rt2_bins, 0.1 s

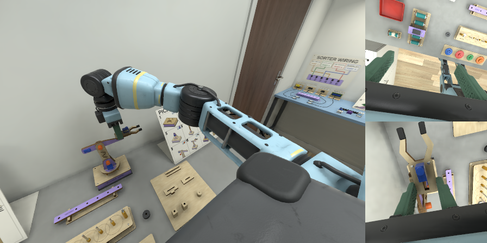R 596 -88 238, 2 -1 -100, -100 3 -2, 36. L 373 400 419, 0 0 -100, 0 -100 0, 110. Base. Head -37 35. Camera 116 -53 579, 66 -49 -57, -60 -80 0

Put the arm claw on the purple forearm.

0 128 128 125 128 128 128 252 128 128 128 128 128 128 0 128 128 128 128 128
